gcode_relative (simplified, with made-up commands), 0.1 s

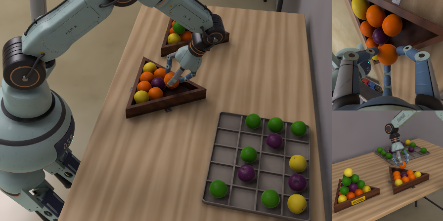R 358 270 108, -49 0 -87, 71 -59 -39, 46, tips 0 -31 146, 27 15 146, -27 15 146. Base. Camera 614 -895 1113, -17 69 -70, 97 24 0

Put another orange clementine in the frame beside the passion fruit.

G91 G1 X-1.4 Y0.5 Z-3.9 A-0.1 B0.2 C0.0 S31.1
